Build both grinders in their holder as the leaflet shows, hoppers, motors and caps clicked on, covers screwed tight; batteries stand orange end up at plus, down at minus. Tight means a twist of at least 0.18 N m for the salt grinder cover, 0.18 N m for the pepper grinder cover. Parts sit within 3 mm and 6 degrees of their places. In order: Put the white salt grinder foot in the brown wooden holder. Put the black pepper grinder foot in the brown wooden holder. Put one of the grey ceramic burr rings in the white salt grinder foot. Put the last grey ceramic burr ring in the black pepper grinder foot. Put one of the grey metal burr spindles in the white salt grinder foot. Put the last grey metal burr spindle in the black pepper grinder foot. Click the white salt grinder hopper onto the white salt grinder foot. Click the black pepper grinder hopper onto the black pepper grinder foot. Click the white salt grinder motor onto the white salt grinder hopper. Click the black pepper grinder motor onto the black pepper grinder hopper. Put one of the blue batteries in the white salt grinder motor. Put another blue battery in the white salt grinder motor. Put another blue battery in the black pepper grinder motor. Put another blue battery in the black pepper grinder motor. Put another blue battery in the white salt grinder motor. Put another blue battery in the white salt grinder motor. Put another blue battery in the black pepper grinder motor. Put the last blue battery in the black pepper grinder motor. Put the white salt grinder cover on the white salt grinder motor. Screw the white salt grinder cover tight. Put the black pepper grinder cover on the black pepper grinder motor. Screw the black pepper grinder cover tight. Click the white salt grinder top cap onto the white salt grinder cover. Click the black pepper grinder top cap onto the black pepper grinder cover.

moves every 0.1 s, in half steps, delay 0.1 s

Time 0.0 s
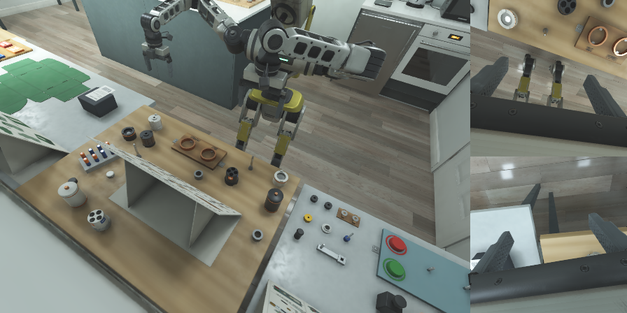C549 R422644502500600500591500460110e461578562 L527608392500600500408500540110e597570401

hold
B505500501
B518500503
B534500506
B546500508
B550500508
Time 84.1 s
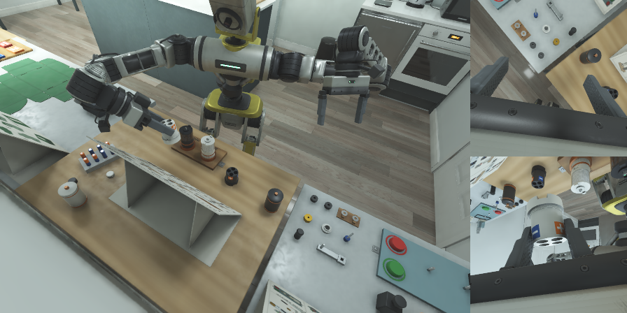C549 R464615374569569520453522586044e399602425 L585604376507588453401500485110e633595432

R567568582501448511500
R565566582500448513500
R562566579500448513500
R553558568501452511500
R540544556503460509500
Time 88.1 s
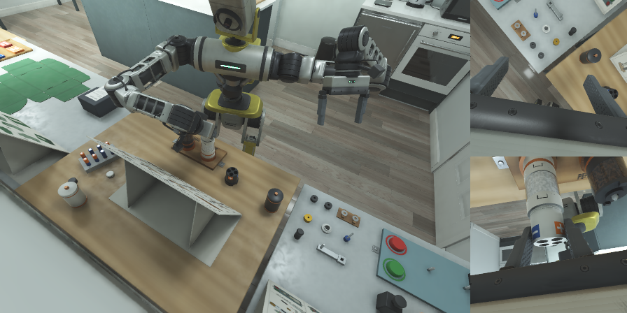C549 R487642401527576559409501541044e416612412 L585604376507588453401500485110e632596432

hold
hold
R500502500500500500519
hold
hold
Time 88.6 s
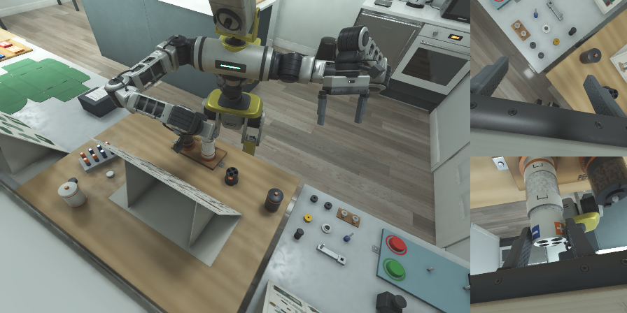C549 R487643401527576559409501541062e416612413 L585604376507588453401500485110e632596432

hold
R500480500
R500446500498498501500e501466496
R524434505493492504500
R563452512484480506500
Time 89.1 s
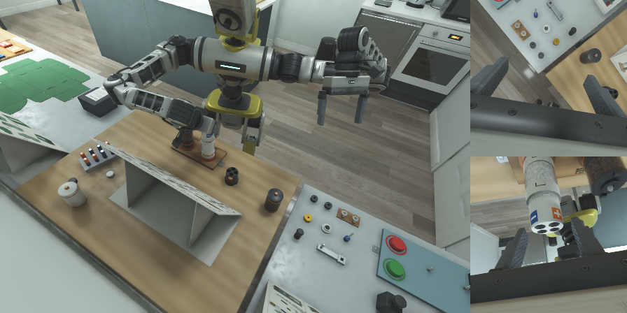C549 R487636401526577558408501540063e416609412 L585604376507588453401500485110e632596432

R592486506477470508500e590448462
R600520486471466508500e604450466
R584546454467464507500e608472474
R558562423465462504500e592492484
R531570403466464501500e572504490
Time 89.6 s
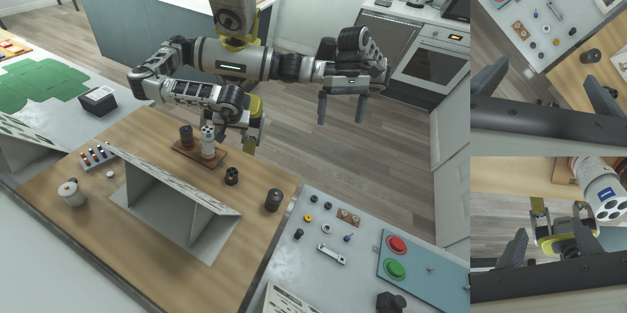C549 R509638396504591541401500511063e439598404 L585604376507588452401500485110e632596432

R506572393469466499500
R490572407471470498500
R487572438478476498500
R489556466486486498500
R494528486
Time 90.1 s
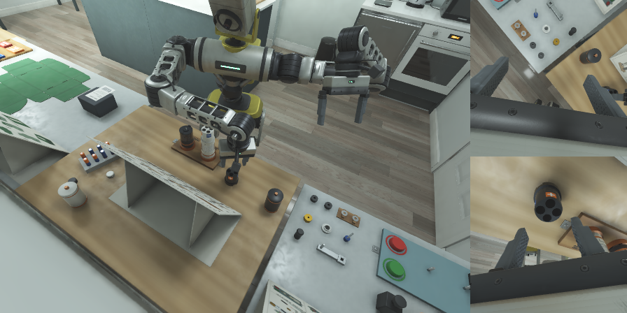C549 R510657374497598519401500483063e451602402 L585604376507588453401500485110e632596432

hold
hold
hold
R501516498
R501534498
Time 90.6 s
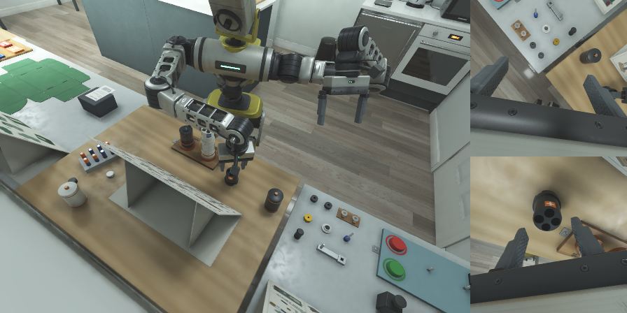C549 R510659373497598517402500483063e450604402 L585604376507588453401500485110e632596432

R500542500
R500540500
R500534500e502510501
R500522500
R500510500
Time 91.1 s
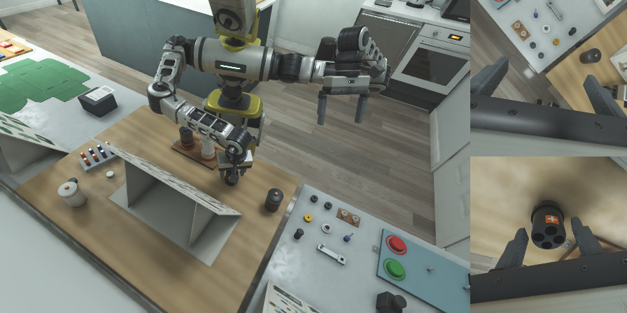C549 R510669373497598517401500483063e451608402 L585604376507588453401500485110e632596432

hold
hold
R500500500
R500500500500500500473
hold
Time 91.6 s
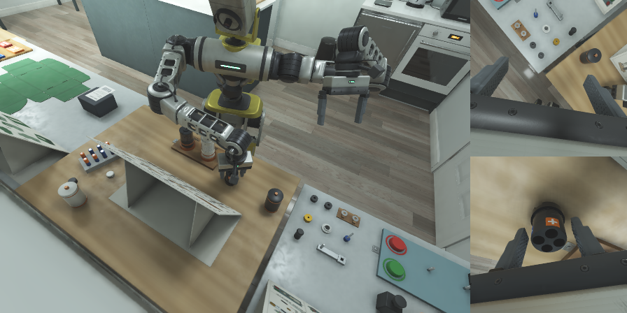C549 R510670373497598517402500483063e451609402 L585604376507588453401500485110e632596432

hold
hold
R498496499500502500500
R484472499500506500500
R463446497500514500500
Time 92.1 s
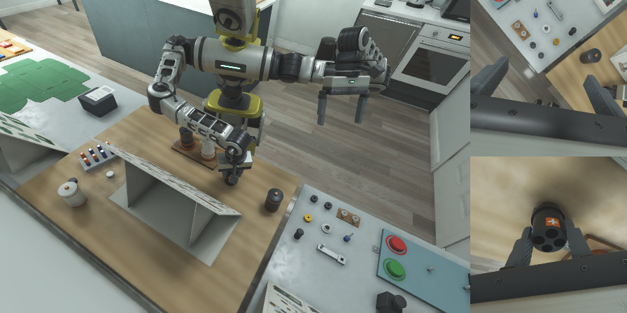C549 R508667373497598517401500485044e449608402 L585604375507588453401500485110e632596432

R431440500501526498500
R404444507501536496500
R394450519500544494500e375474534
R398452534500550494500
R406450551499554496500
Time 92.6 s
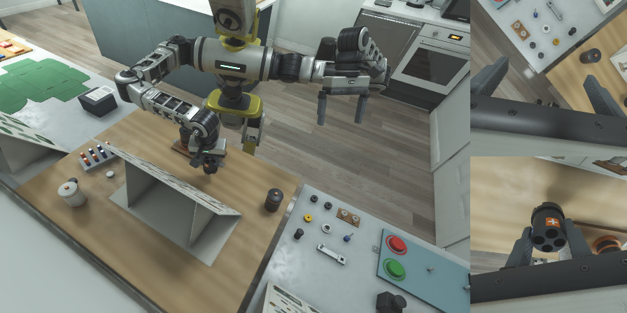C549 R487654376506599516401504515044e428602406 L585604375507588453401500485110e632596432

R412450566501554496500
R424450580499552496500
R438452590499552496500e408480585
R454456599499548496500e422476587
R467464603499542496500e438482584
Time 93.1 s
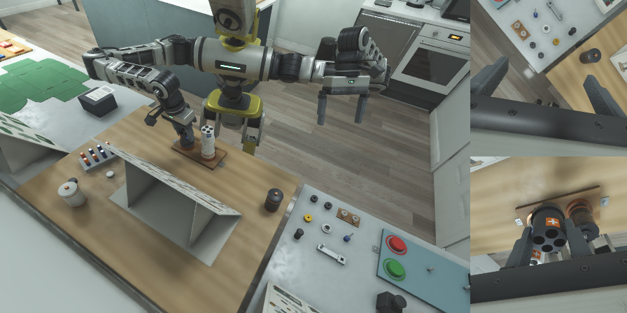C549 R467641396517598508420509560044e399597426 L585604376507588453401500485110e632596432

R482486590501532498500e455492566
R492506569501522498500
R500508535
R501504511
hold
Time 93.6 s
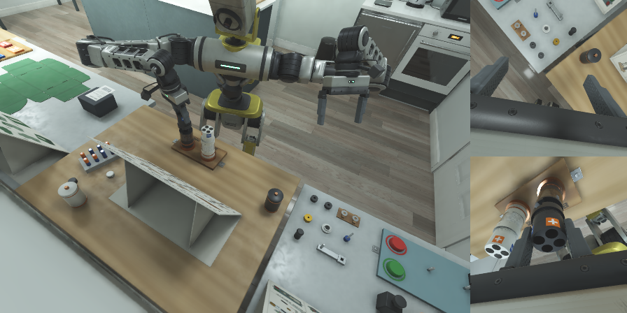C549 R463639414520598503435511575044e388595442 L585604376507588453401500485110e632596432

R500500500
R500500500
R502506501
R502514501501500498500
R499516502
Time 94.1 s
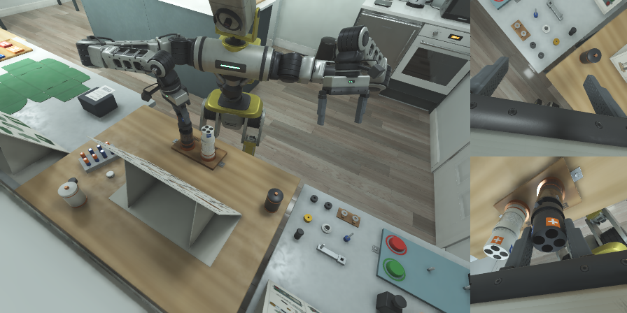C549 R463640414520598503435511575044e388596442 L585604376507588453401500485110e632596432

R498514501
R500510500
R500506500
R502504499
R503504497502500501500
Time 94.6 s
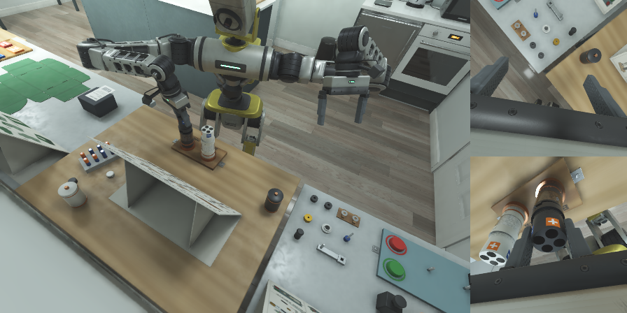C549 R463643414521598504435511575044e387598442 L585604376507588453401500485110e632596432

R504502495505500506500
R503502497510500509500
R502500499510500509500
R500502500508500507500
hold
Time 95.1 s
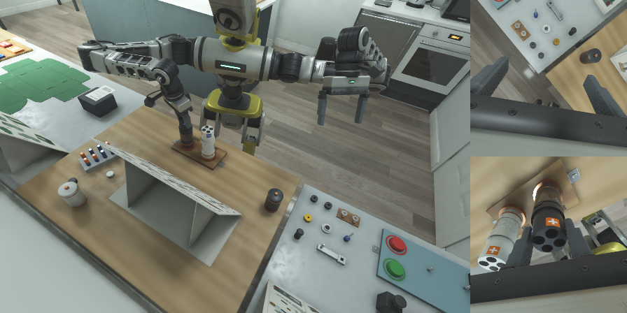C549 R464643413515598510435502576044e390597437 L585604376507588453401500485110e632596432

R500500500501500502500
hold
hold
R500504500
R500508500
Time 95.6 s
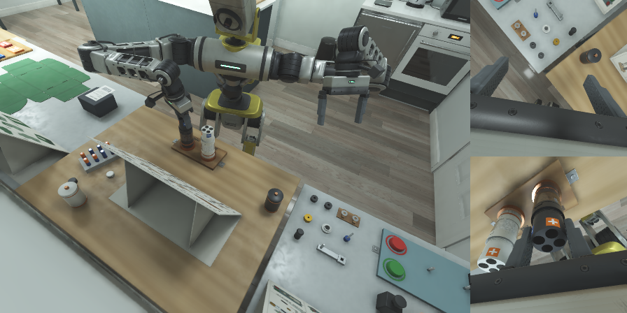C549 R464644413513598511435500576044e391597436 L585604376507588453401500485110e632596432

R500508500
R500508500
R500504500
R500500500
R500494500
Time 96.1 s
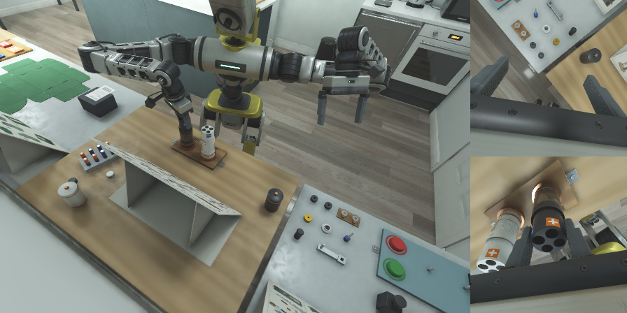C549 R464644413513598511435500576044e391597436 L585604376507588453401500485110e633596432

R500490500
hold
R500496500
hold
hold
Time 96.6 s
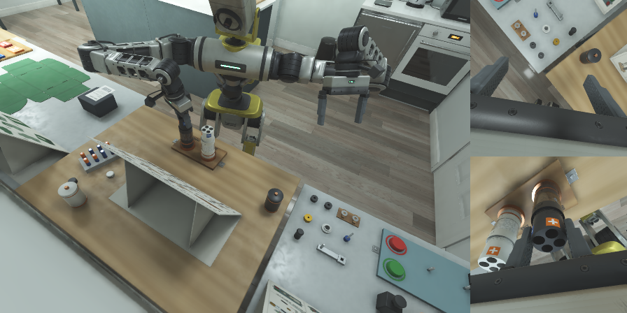C549 R464643413513598511435500576044e391596436 L585604376507588453401500485110e632596432

R500504500
R500508500
R500506500
hold
hold
